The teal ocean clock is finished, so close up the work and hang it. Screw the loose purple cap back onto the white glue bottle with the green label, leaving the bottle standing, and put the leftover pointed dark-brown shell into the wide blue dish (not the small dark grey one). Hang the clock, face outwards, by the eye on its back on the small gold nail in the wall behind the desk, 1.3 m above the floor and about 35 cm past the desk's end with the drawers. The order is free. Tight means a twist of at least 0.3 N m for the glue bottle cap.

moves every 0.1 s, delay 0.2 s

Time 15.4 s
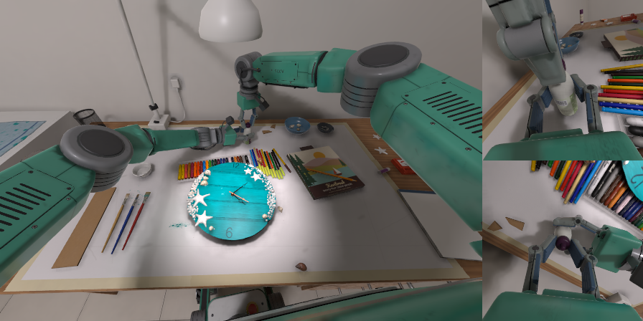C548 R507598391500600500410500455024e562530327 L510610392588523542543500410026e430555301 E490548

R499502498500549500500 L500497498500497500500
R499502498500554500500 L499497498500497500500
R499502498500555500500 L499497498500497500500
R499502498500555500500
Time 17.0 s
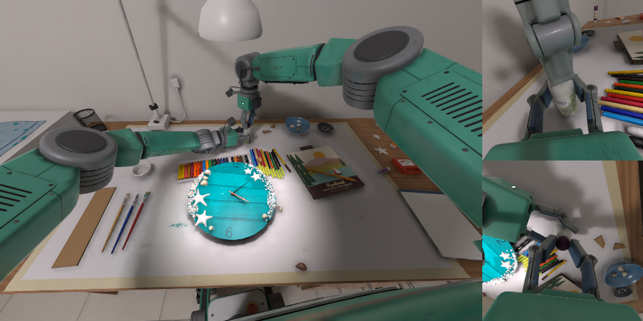C548 R507598391500600499572500570024e560525326 L509610392581523554555500417026e423556301 E490548

R499502500501555500500 L500497496501497500500
R500502499502555500500 L500497496501498500500
R500502500502555500500 L500497496501498500500
R500502500501555500500 L501497497500497500500
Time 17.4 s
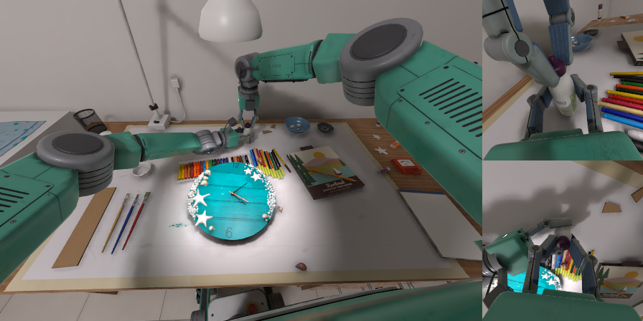C548 R507598391500600499600500509024e558523326 L509610392579523557558500419026e421558301 E490548

R500502500501554500500 L500497497500497499500
R500502500501549500500
R501502500501542500500 L500497496500498500500
R501502500501533500500
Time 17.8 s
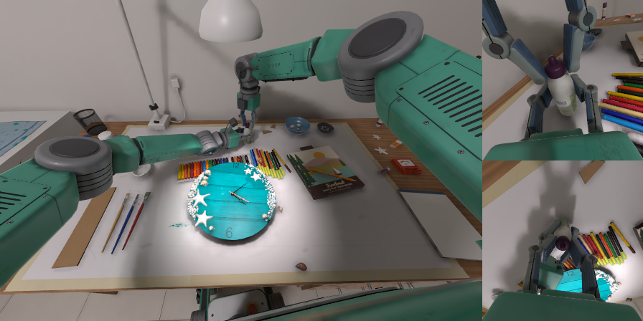C548 R507598391500600500572500430024e557521325 L509610392577523560561500421026e420561300 E490548

R500502499501525500500 L500497497500499499500
R500502499501519499500
R501502500501514500500
hold
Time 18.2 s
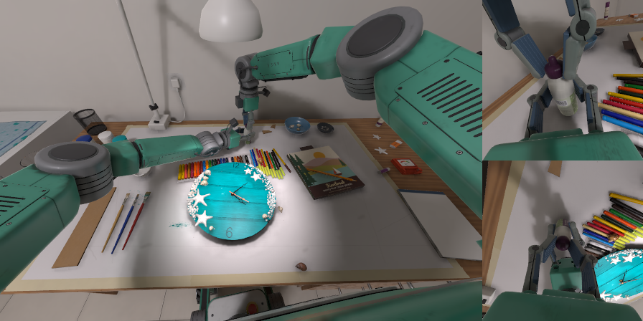C548 R507598391500600500531500405024e556520325 L509610392576523561563500422026e419563299 E490548

R501502499500503500500 L500497497500499500500
hold
hold
R501502499501500500500
